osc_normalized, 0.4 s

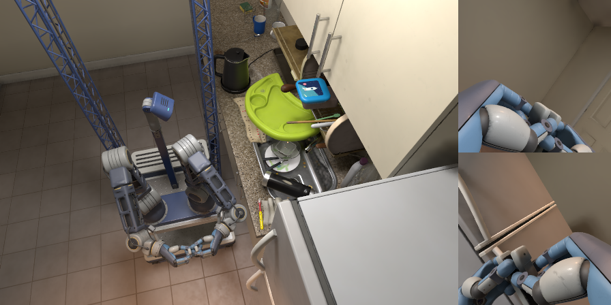R 585 62 1067, -5 100 -4, 99 5 15, 0, tips 21 33 103, 14 48 105, 7 29 80, -8 27 84. L 585 71 1084, 4 -100 1, -99 -5 -14, 0, tips 22 -34 102, 15 -44 101, 3 -28 71, -6 -28 76. Camera 938 139 2238, -53 11 -84, 22 98 -1

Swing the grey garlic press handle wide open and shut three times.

[0.003, -0.030, -0.001, 0.009, -0.001, -0.001, 1.00, 0.000, 0.000, 0.000, 0.000, 0.000, 0.000, 0.000, 0.000, 0.000, 0.000, 0.000, 0.000, 0.001, 0.023, 0.003, -0.013, -0.001, -0.002, 1.00, 0.000, 0.000, 0.000, 0.000, 0.000, 0.000, 0.008, -0.002, 0.002, -0.007, -0.017, 0.011]
